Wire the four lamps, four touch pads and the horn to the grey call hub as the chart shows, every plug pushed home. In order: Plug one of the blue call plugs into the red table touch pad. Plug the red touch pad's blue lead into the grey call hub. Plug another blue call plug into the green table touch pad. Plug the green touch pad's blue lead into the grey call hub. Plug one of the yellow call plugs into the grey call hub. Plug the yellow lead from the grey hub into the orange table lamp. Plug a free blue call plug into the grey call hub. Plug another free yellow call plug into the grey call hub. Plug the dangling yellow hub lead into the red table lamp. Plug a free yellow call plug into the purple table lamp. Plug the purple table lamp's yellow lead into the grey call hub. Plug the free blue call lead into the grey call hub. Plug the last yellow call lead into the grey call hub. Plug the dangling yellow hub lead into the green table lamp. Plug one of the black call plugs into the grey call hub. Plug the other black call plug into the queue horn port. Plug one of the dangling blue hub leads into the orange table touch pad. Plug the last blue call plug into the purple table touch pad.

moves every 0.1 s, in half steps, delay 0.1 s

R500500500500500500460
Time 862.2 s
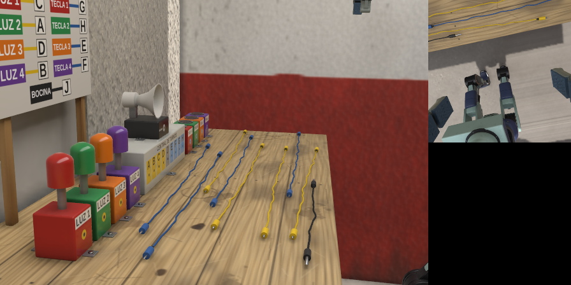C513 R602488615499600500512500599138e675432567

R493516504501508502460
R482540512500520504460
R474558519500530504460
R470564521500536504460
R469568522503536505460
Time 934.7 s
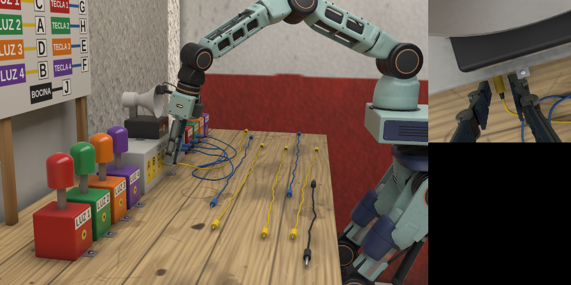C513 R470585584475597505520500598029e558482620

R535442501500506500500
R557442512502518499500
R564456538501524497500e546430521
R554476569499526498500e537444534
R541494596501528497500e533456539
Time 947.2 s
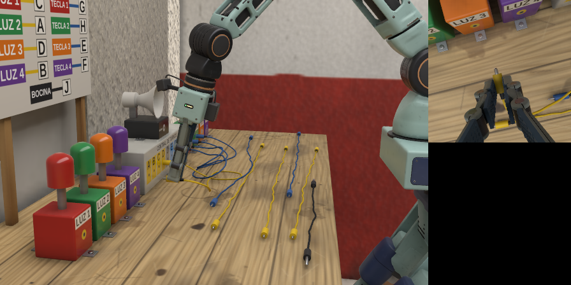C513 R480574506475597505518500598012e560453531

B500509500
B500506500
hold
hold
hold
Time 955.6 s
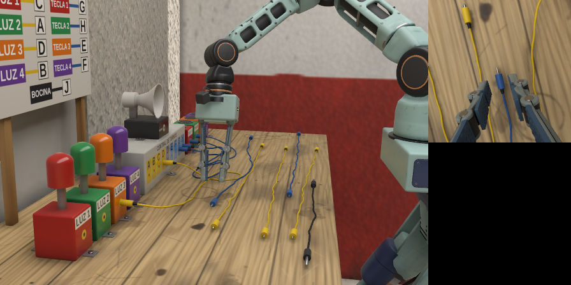C513 R500583534495597475402500518030e572471583

R504546500500504500500
R503554501500504500500
R503548501
R503536501
R500524500
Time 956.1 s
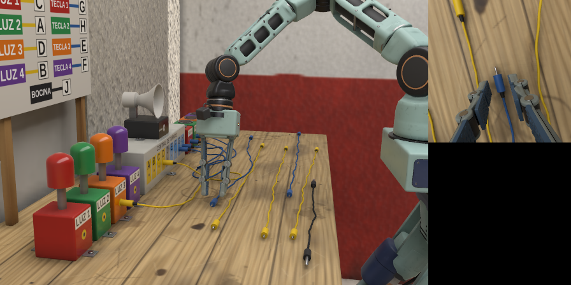C513 R501595534495597475402500520030e568476584

R500512500
R500504500
hold
hold
R500500500500500500470
hold
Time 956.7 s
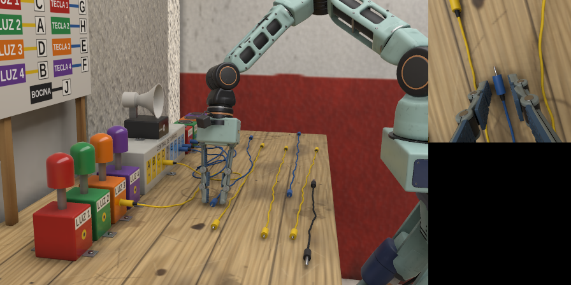C513 R501597534495597475402500520030e567477583

hold
hold
hold
hold
hold
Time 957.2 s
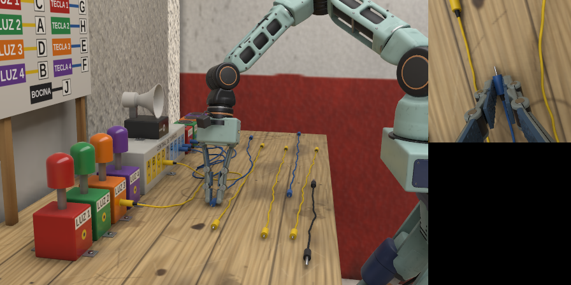C513 R501597534495597475402500520013e567477583

hold
R498476505500504500500
R498454513500508500500
R497442524500520500500
R495444532499532498500e540464499
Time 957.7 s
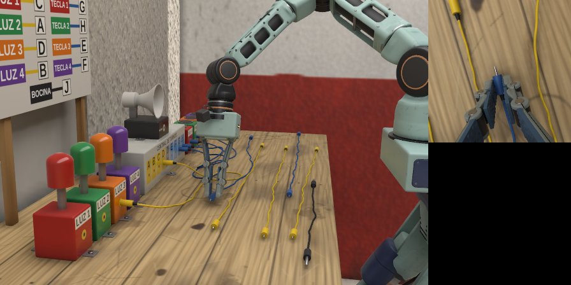C513 R501592535494597475403500523012e570473583

R492446543499538498500e540466499
R490452549500538500500
R488460557500538500500
R487472560500538500500
R487482564499540498500
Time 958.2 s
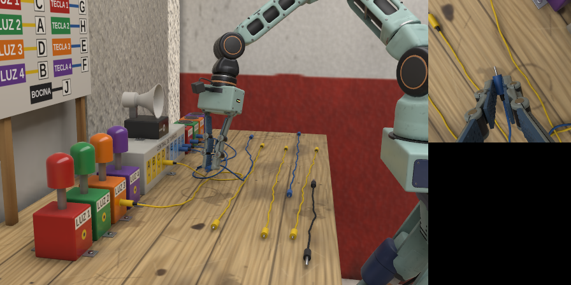C513 R498578548485597479418500557012e581463582

R488488566502540499500
R487492568502538499500
R486496567500538500500
R485500568500538500500
R486502567500538500500
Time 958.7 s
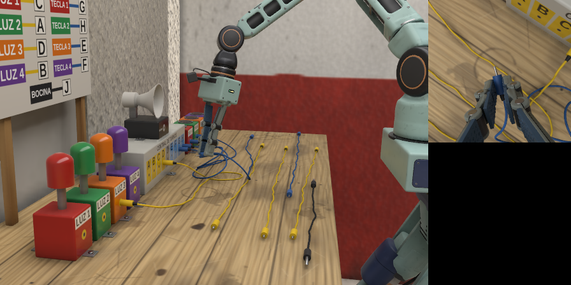C513 R495575565479597484441500581012e584461581

R485504565503538501500e498502501
R486504567503538501500e496504500
R486504569500540500500
R484502566500540500500
R486504567502538499500
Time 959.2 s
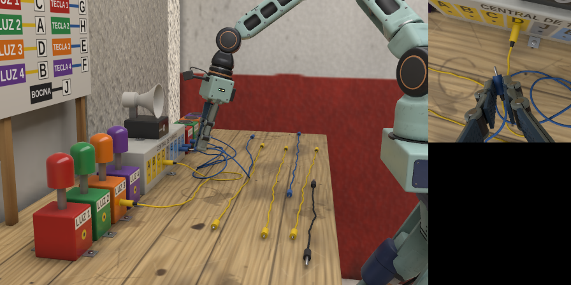C513 R491576585475597494477500597012e582462581

R485506565502538499500
R483512564500538500500
R478522560501538502500
R474538544503530501500
R471548525502520499500
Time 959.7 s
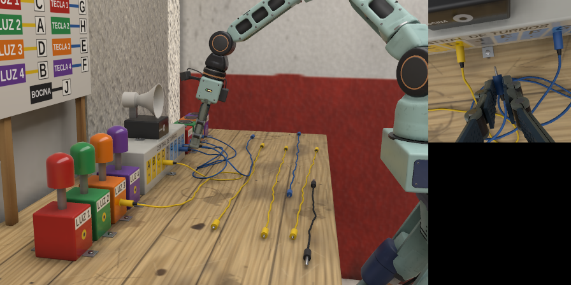C513 R486580602474597503512500599012e575467581

R467536511
R469518506501504502500
R481506503
hold
R498500501
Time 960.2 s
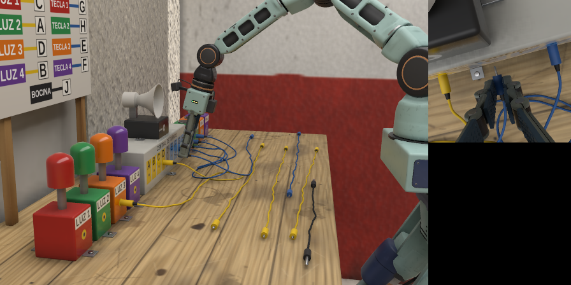C513 R479586604475597505519500598012e569472581

hold
hold
R499500503
R497500504
R491500505
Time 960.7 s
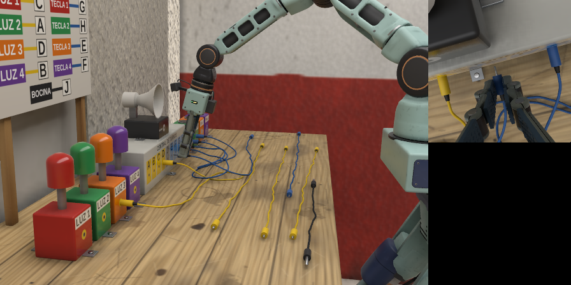C513 R479586605475597505519500598012e569473581

R486500503
R481500503
R477500504
R473498505
R473498505
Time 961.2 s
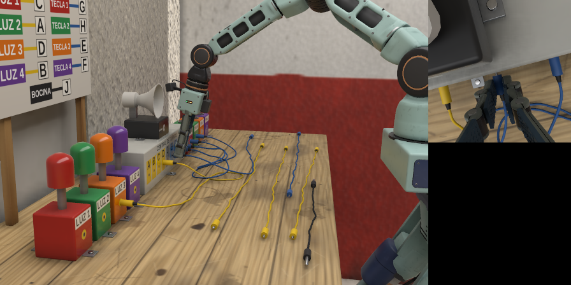C513 R476586606476597504519500598012e566476581

R473498505
hold
R492496502
R498498501
R502498499
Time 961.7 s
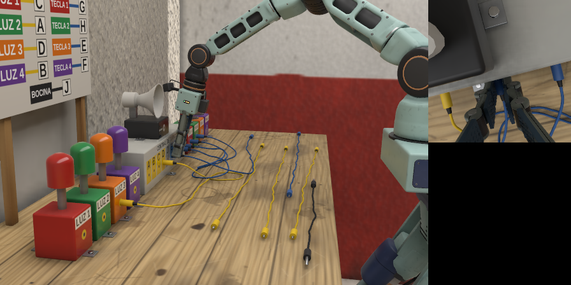C513 R474587606476597505518500598012e565477581

R504498500
hold
hold
R502498499500500500517
hold
hold
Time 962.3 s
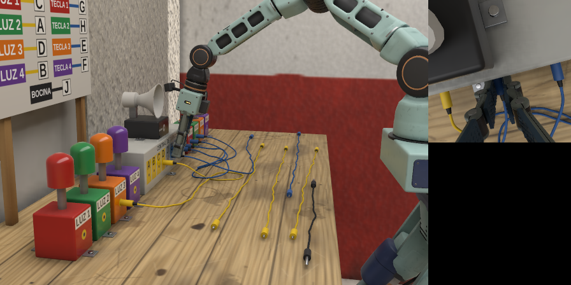C513 R474587606475597505519500598013e566476581

R503500501
hold
hold
R504486500e510494506
R514460497
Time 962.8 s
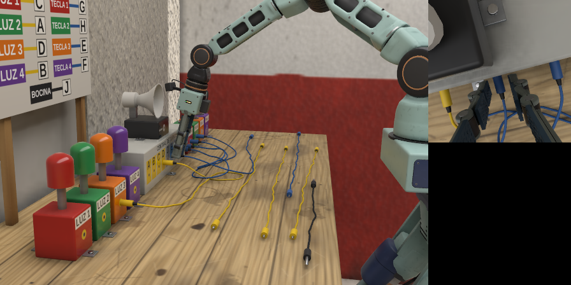C513 R475586606475597505519500598029e566475581

R532444496500508500500
R551444497500522500500
R562458514499532498500
R566474537499536498500
R560490556499536498500
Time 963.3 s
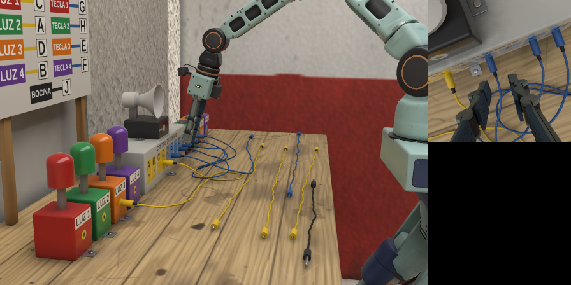C513 R485574606475596509532500595029e575463577

R557498567499538498500
R551502568499538498500
R550502571500538500500
R549502569500536500500
R549502569500536500500
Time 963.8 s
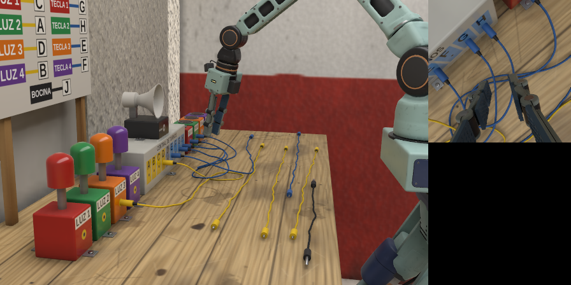C513 R502573625480597517566500575029e581459577

R547504570501536497500e508508514
R550504571501536497500
R551504572500538500500
R549504569500538500500
R547502570502536499500
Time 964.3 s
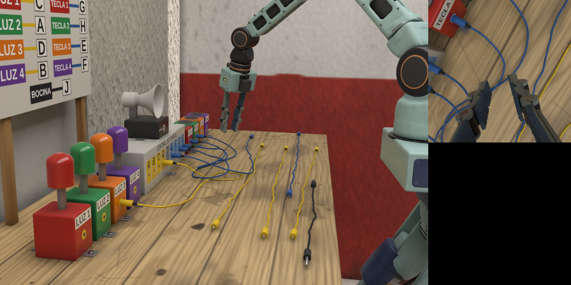C513 R514574642487597522586500552029e582461581

R548502572502536499500
R550504571500538500500
R550504571500536500500
R548506572502536499500
R547510570502536499500
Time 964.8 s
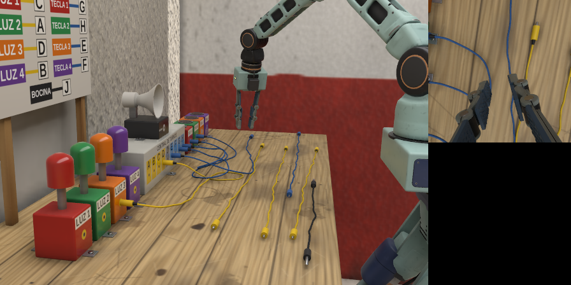C513 R527575662495597525598500519029e582466586

R545518566502536499500
R544528565502536499500
R540534556500530500500
R531536544500522500500
R520528528502512499500
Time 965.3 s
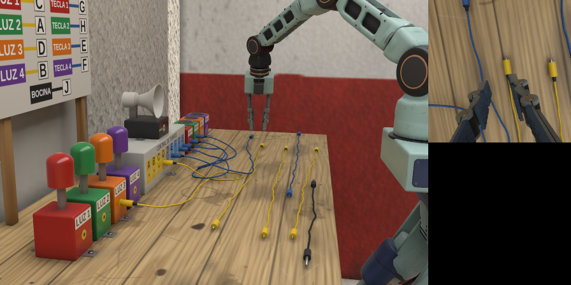C513 R540581680504597525599500485029e580480595

R507514512
hold
hold
hold
R504520498500502500500e506508506
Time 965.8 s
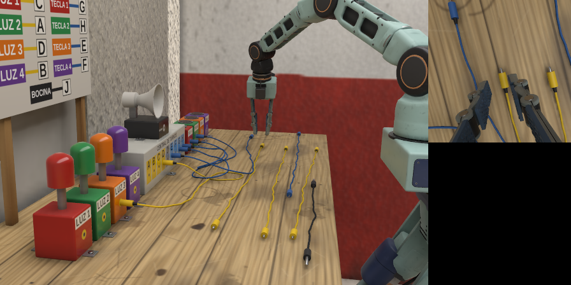C513 R542584683505597525598500482029e580482595

R507538496500506500500
R507546496
R501538497
R499530498
R500522500
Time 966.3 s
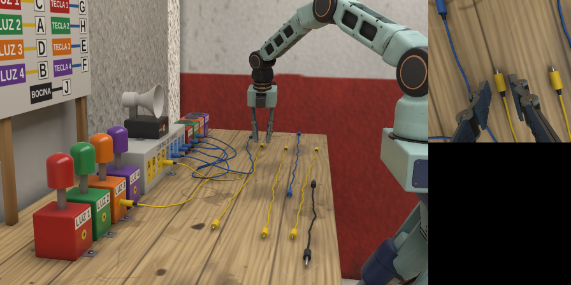C513 R543593682506597525598500479029e579487597

R500510500
hold
hold
hold
R500500500500502500470
hold
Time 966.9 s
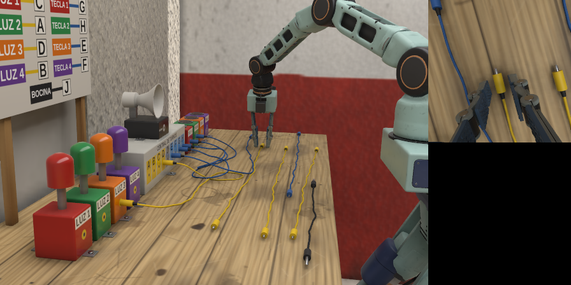C513 R543595682506597525598500480029e579487598

R500500500500500500500
hold
hold
hold
hold
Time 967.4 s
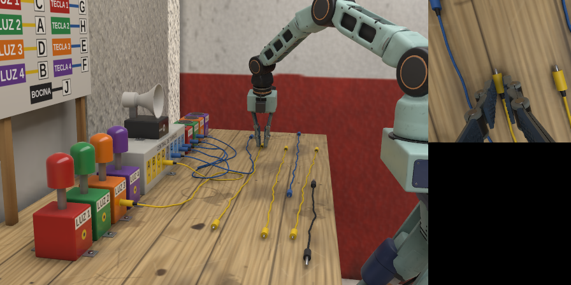C513 R543595682506597525598500479013e579487598

hold
R498476496500498500500
R493452488500494500500
R483432468500482500500
R472432449500472500500
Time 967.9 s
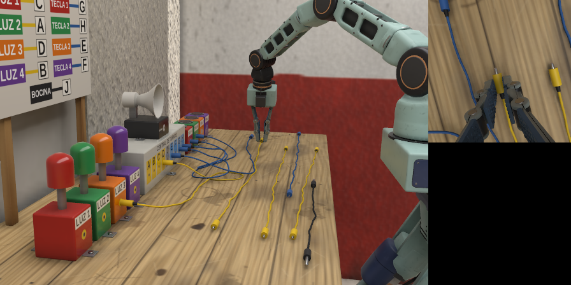C513 R541586679504597526599500485012e580480594

R462438430500466500500
R455454418497464499500
R452470412497464499500
R449484407497462499500e509456466
R447494404498462501500e506464469
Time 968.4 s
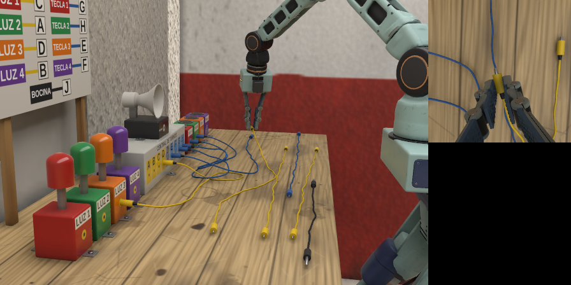C513 R530576660496596526599500515012e582465584

R448500405498462501500e502470470
R449500407500464500500e498476471
R449500407500464500500e496480472
R449502407497464499500
R447502404497462499500
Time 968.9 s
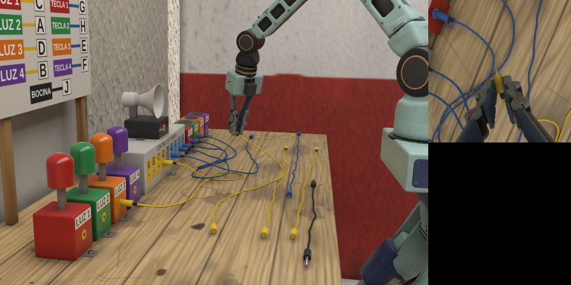C513 R516575634488596523588500548012e582457576

R448502405498462501500
R448500410498462501500
R449500407500462500500
R449502407500464500500
R449500407498464501500
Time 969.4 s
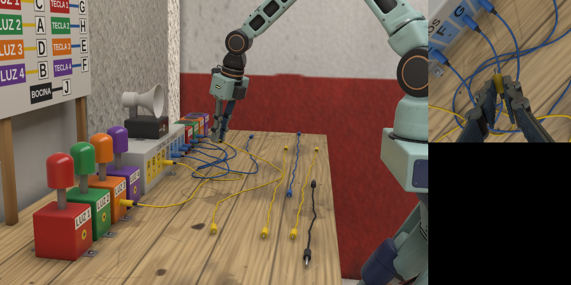C513 R502576608481597517565499576012e579454569

R447500408498462501500e485504494
R446502406498462501500e481506494
R447504408500464500500e476510493
R447510411500464500500
R444518419498464501500
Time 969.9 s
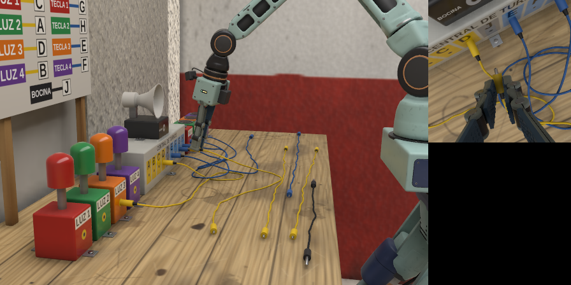C513 R488577583476597510535499593012e574455566

R450536445498472501500
R459550475499484503500
R463542495499492503500
R466520505
R481506506
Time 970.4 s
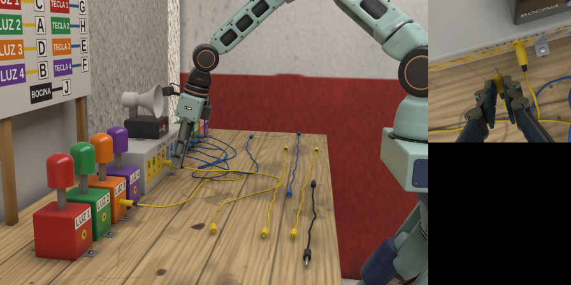C513 R475586574475597504518500598012e562466568

hold
R500498500
hold
R498500501
R491500500
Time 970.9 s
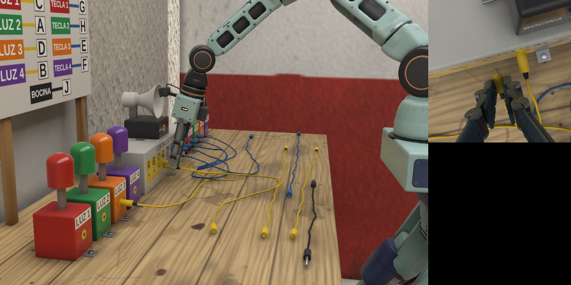C513 R474586574474597505518500598012e562466568

R485498501
R483498502
R485500501
R483500502
R481498503
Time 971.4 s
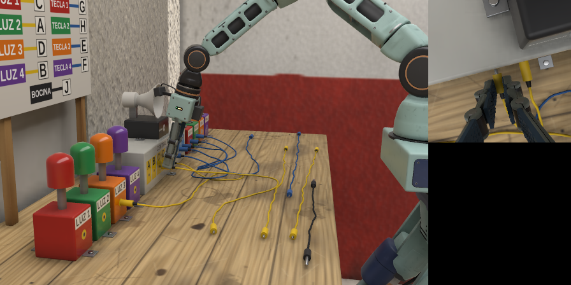C513 R470586574475597504518500598012e560469568

R477498504
R473498505
R475498505
hold
R489498501
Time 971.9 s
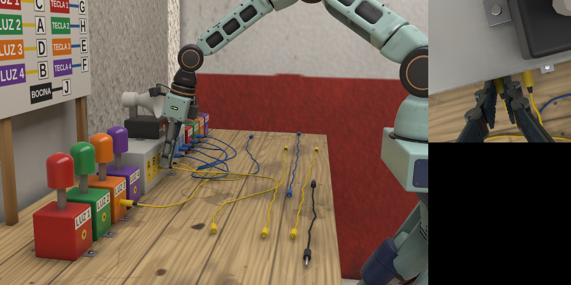C513 R469586575477597504518500598012e558471568

R496498500
R500498500
R502500499
hold
hold
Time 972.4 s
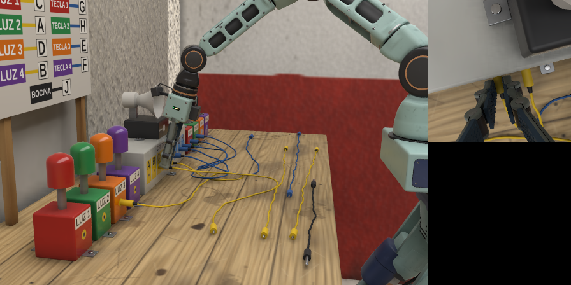C513 R469586575474597505518500598012e559469568

hold
hold
R502500499
hold
hold
R504500498500500500517
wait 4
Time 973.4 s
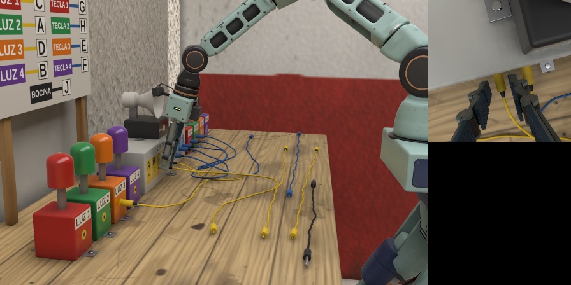C513 R469586574474596505518500598030e559469567

hold
R504486500
R515460499
R529444495500492500500
R541448491500476500500
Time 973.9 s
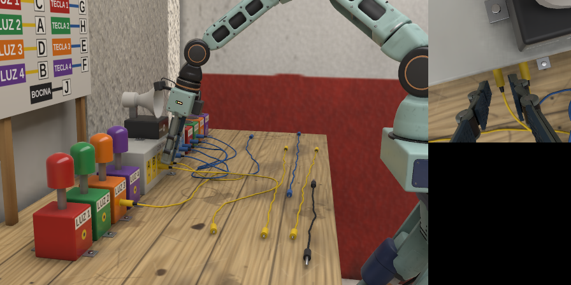C513 R471581574474596505517500599030e562466567

R544462480499466498500
R541474462499462498500e543480515
R535486447500462500500e531486510
R529494441500462500500e522490506
R524498436499462498500e512494505
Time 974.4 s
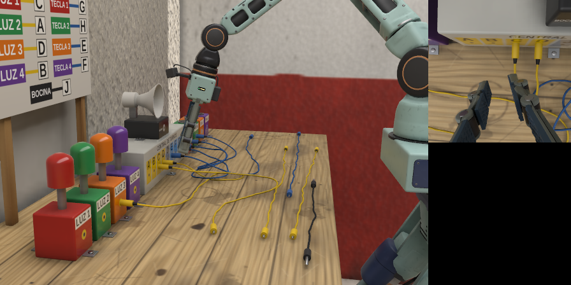C513 R483573563474596496482499598030e574457569

R520502437499464498500e506500506
R517502436500464500500
R517502436500462500500
R519502435499462498500
R519504435497462499500
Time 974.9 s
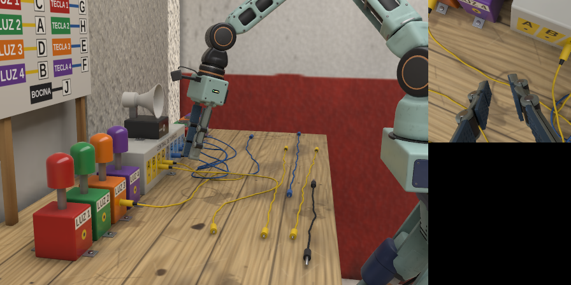C513 R487573548477597489453499588030e575457570

R517502436498464501500
R517502439500464500500
R517502436500462500500
R517502436500462500500
R519502435499464498500
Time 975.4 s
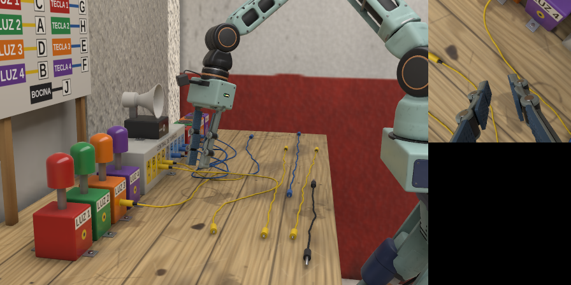C513 R492574528483597481423499563030e573459570

R517502436499464498500e482518505
R516502434498462501500
R517504436498464501500
R516508434500464500500
R517510436500462500500
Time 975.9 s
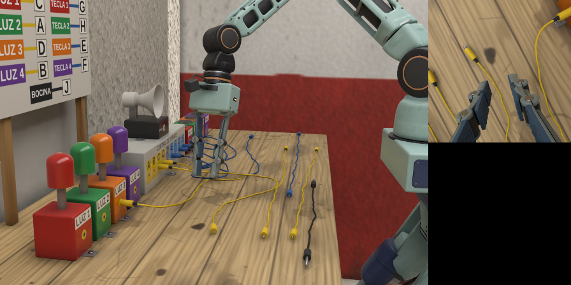C513 R497575513490597476407500537030e568462570

R516516437500462500500
R516524441500464500500
R513532445500468500500
R512534455497476499500
R509526470498486501500
